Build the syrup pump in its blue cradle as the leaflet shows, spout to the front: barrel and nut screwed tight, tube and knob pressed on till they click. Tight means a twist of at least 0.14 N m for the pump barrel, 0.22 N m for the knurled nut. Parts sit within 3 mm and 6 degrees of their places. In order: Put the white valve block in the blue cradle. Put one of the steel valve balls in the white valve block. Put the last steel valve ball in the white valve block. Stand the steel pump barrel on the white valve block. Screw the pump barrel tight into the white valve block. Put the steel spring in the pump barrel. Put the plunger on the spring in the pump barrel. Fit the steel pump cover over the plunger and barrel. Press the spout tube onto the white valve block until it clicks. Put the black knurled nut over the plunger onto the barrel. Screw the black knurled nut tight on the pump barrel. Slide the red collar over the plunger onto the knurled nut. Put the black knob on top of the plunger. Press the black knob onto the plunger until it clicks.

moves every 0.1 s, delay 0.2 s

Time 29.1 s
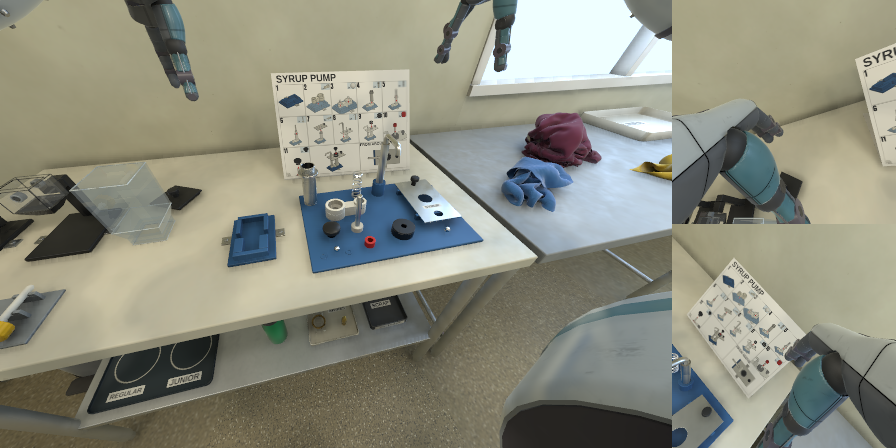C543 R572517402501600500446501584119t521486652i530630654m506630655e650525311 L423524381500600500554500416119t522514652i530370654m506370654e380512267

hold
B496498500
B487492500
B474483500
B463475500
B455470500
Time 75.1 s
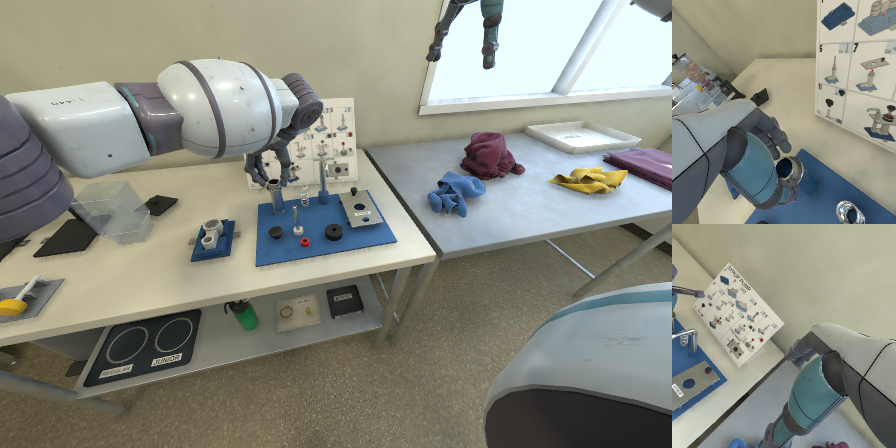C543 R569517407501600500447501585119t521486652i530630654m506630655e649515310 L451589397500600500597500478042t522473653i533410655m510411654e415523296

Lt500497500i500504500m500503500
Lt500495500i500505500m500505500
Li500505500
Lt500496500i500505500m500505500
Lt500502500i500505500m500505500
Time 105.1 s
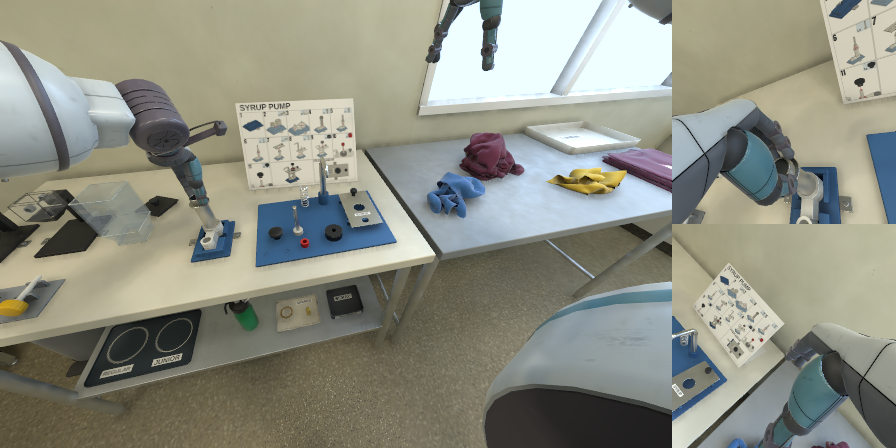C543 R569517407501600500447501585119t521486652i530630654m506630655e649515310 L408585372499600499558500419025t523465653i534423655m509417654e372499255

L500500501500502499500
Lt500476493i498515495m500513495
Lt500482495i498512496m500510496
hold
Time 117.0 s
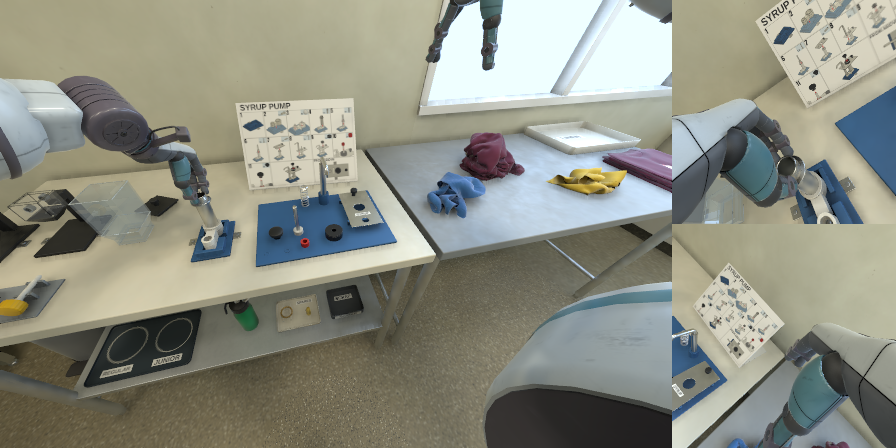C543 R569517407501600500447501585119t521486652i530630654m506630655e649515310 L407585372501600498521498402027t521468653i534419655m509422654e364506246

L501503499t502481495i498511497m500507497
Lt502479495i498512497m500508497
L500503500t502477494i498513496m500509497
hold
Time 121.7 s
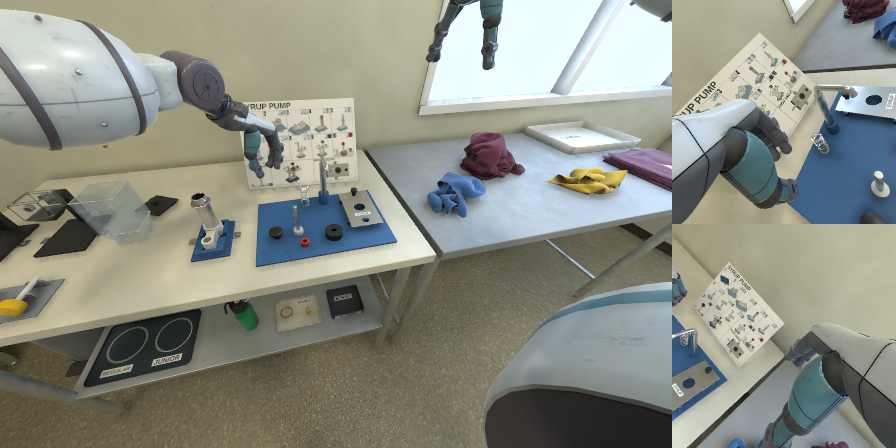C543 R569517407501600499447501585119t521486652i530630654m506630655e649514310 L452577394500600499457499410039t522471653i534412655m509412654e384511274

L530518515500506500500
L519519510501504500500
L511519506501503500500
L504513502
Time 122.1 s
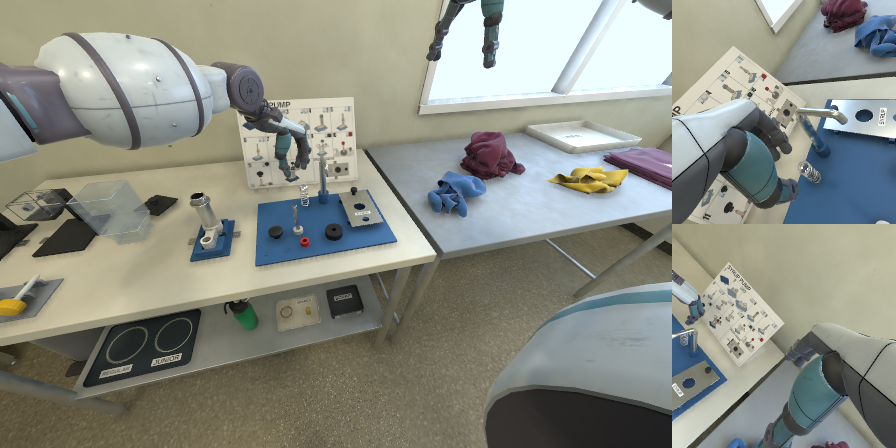C543 R569516407501600499447501585119t521486652i530630654m506630655e649514309 L469582402500600499448499415039t522471653i534412655m509412654e397517284

hold
hold
hold
L500508500t500498500i500502500m500502500
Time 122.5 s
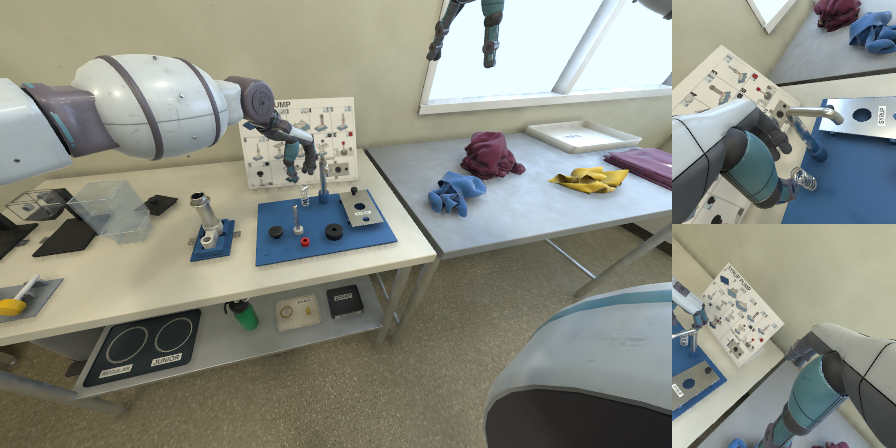C543 R569516407501600500447501585119t521486652i530630654m506630655e649514309 L472588404499600500445499416039t522471653i534412655m509412654e399521287

L500517501t500499500i500501500m500501500
L500523501500500499500t500490498i500505499m500504499e500509501
L500521501t500499500i500502500m500501500e500509501
L500517500t500496499i500503499m500502499e500508501
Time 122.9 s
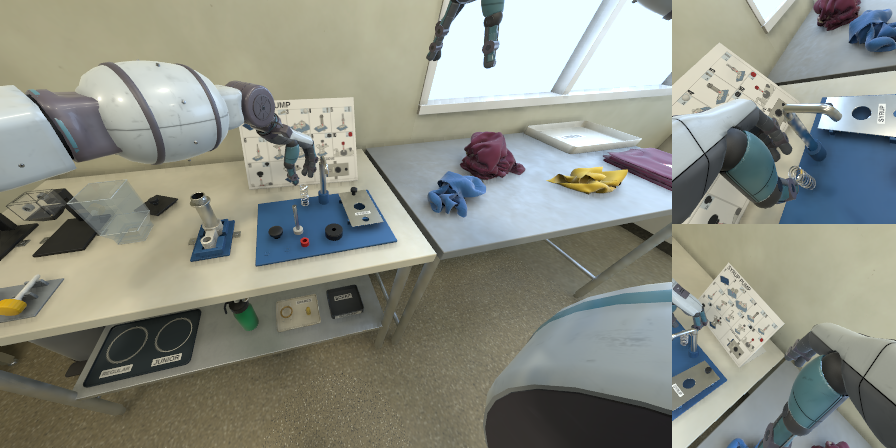C543 R569516407501600500447501585119t521486652i530630654m506630655e649514310 L472591404500600500445500416036t522470653i534414655m509414654e399523287

L501514499t501485496i499508498m500508497
L500506500t500501500i500499500m500499500
Lt501492499i500504500m500504500
Lt501492498i499505499m500504499
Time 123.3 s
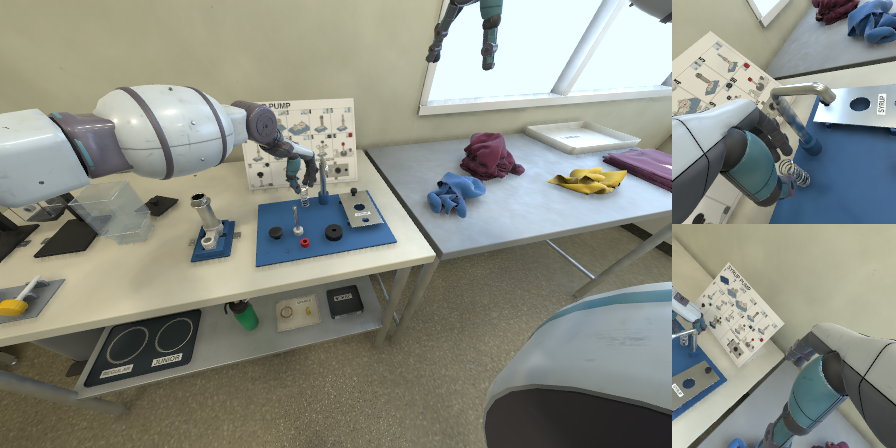C543 R569517407501600500447501585119t521486652i530630654m506630655e649515310 L472599404500600500446500416025t522463652i533418654m509417653e399527288

Lm500506499
Lt499509502i500496501m500497502
Lt499512502m500495502
Lt499513503i501495502m500495502
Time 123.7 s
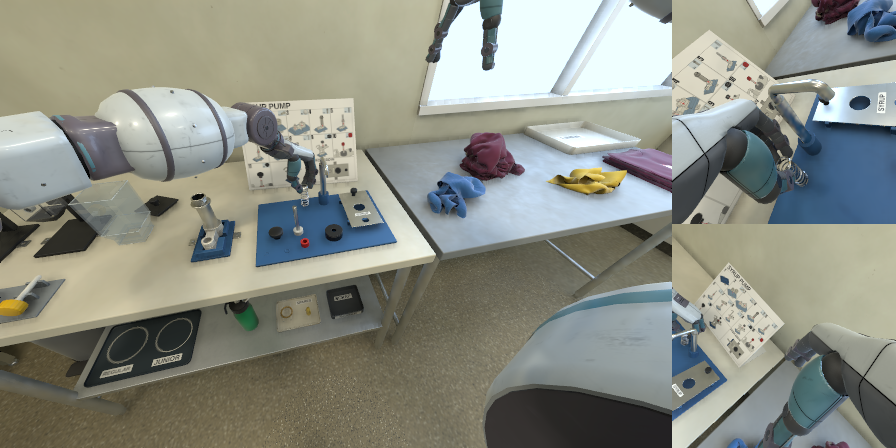C543 R569517407501600500447501585119t521486652i530630654m506630655e649515310 L472600404500600500445500416017t522458651i533420654m509420653e399528288

Lt500505501i501498500m500498500
Lt500499500i501500500
Lt500494499i500504499m500502499
Lt500492500i500505500m500505500
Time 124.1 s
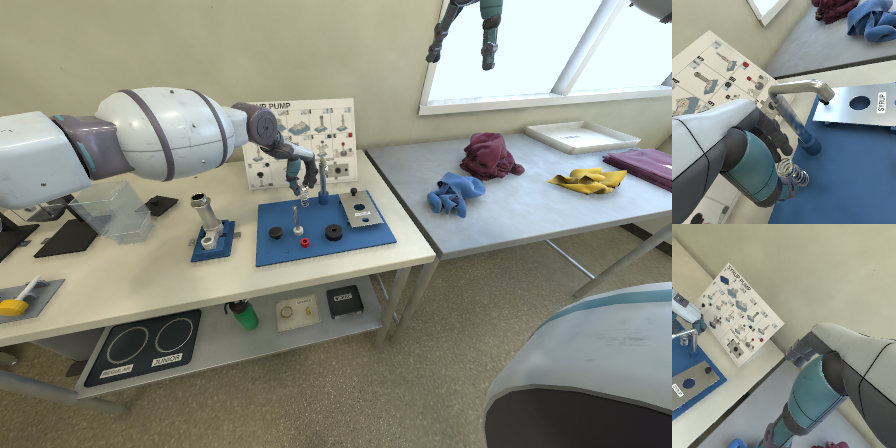C543 R569517407501600500447501585119t521486652i530630654m506630655e649515310 L472600404500600500445500416033t521470654i534416655m509416655e399528288

Lt500494500i500505500
Lt500496500i500505500m500505500
Lt500495500i500505500m500505500
Li500505500m500505500
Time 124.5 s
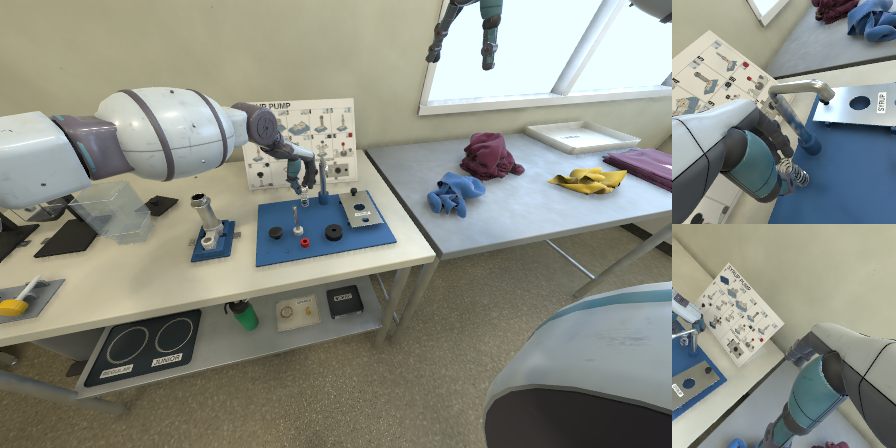C543 R569517407501600500447501585119t521486652i530630654m506630655e649515310 L472600404500600500445500416022t521463653i534421655m509420655e399528288

Lt500500499i499500500m500505500
Lt500496498i499502499m500501499
Lt501492498i499503499m500501499
Lt501491498
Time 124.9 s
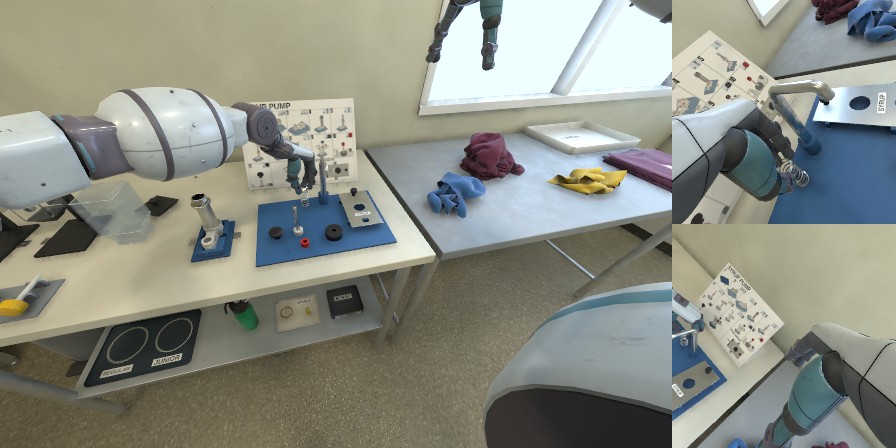C543 R569517407501600500447501585119t521486652i530630654m506630655e649515310 L472600404500600500445500416019t521463654i534423655m509425655e399528288

Lm500502499
Li499504499
Lm500503498
hold
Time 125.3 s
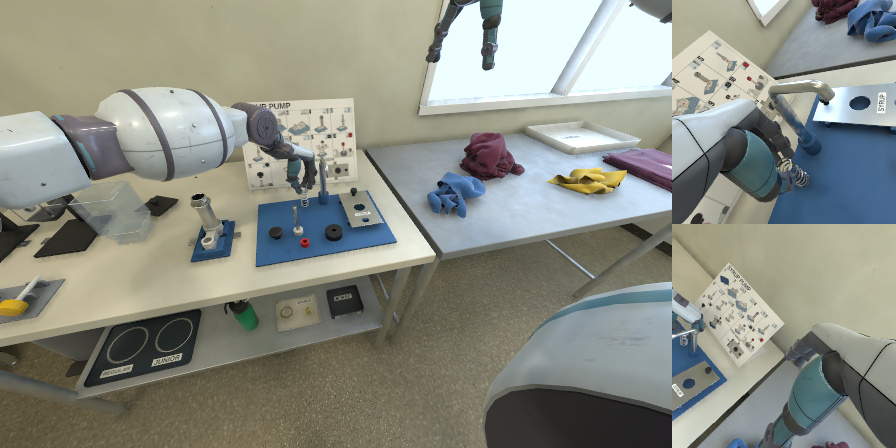C543 R569517407501600500447501585119t521486652i530630654m506630655e649515310 L472600404500600500445500416017t521461653i534423655m509423655e399528288

hold
L500488500i500505498
L500474500
L499461500t500492498e500478497
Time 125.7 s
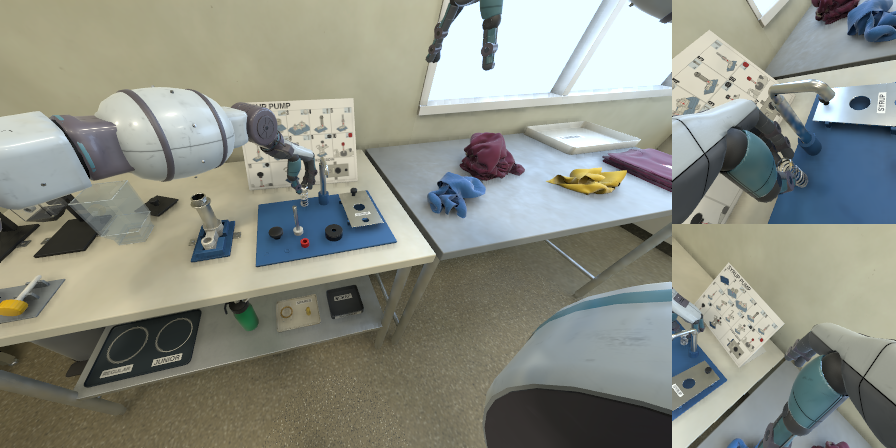C543 R569517407501600500447501585119t521486652i530630654m506630655e649515310 L472600404500600500445500416017t521461653i534423655m509423654e399528288

L498456498m499503499
L490452494m499504499
L480452490t501492498e486476485
L469459484t502491498i499505499
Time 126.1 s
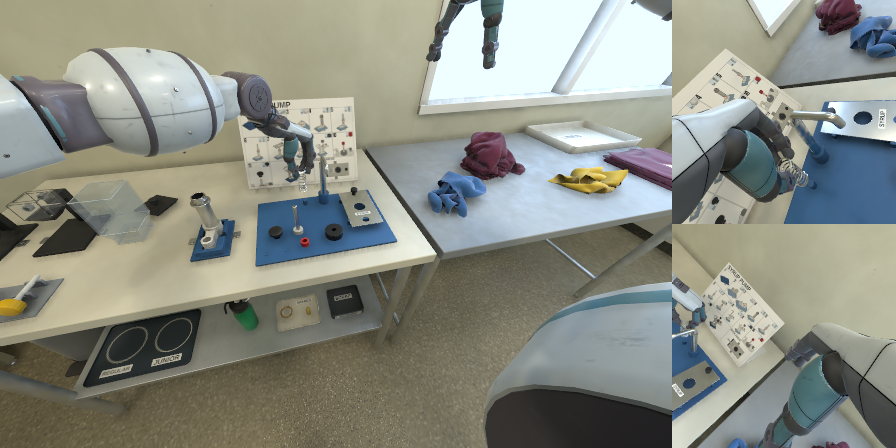C543 R569516407501600499447501585119t521486652i530630654m506630655e649514310 L471583404500600500445500416017t521461653i534424654m509423654e398520286

L462467480
L457477477e469493472
L454480476t501491498e469492470
L452486475e468496467
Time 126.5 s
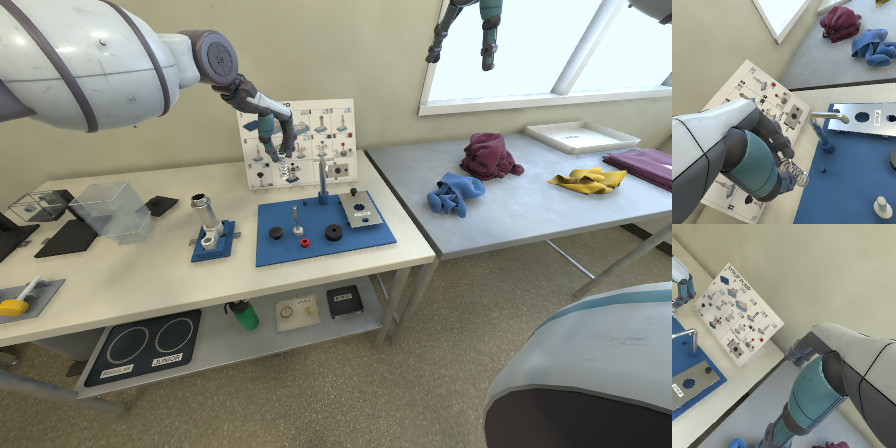C543 R569517407501600500447501585119t521486652i530630654m506630655e649515310 L458567397500600501446501416017t521461653i534424655m509424654e390513278

L452488475e470499468
L451493474e471503468
L451494474e472503466
L451496475e474504466
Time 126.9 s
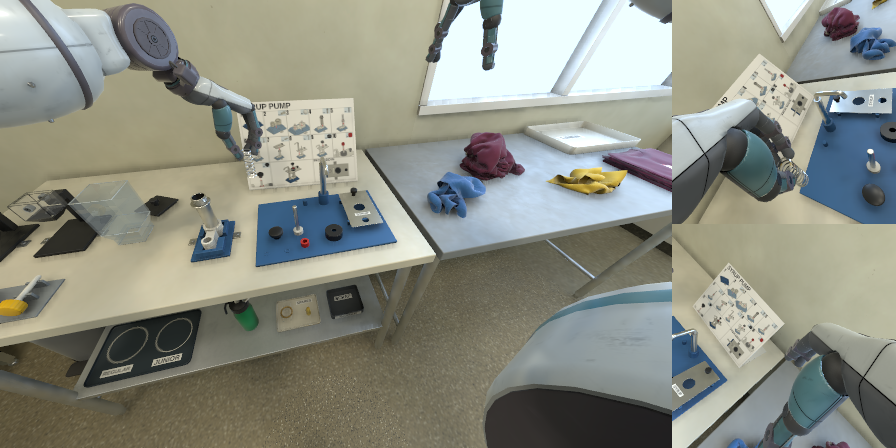C543 R569517407501600500447501585119t521486652i530630654m506630655e649515310 L438561386500600501446501416016t521461653i534423655m509424654e376510265

L452498475e477504468
L457500477
L463502481
L475510487
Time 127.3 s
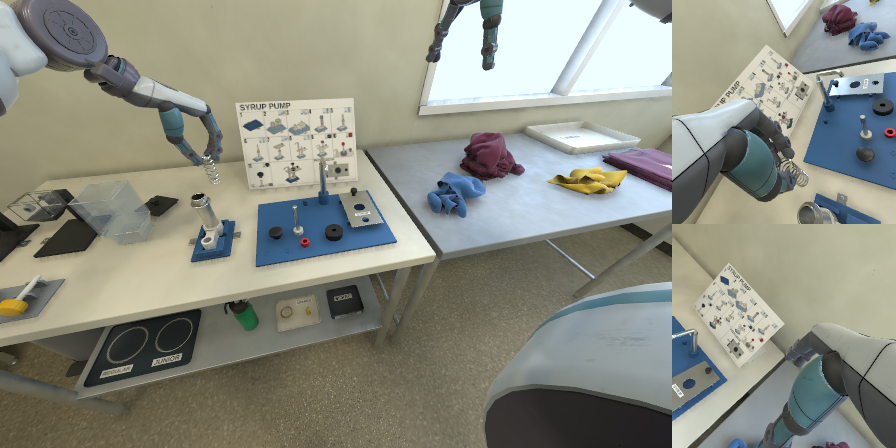C543 R569517407501600500447501585119t521486652i530630654m506630655e649515310 L415560375500600501446501416016t521461653i534423655m509424654e363513248

L487514494
L496511498
L499504500
hold
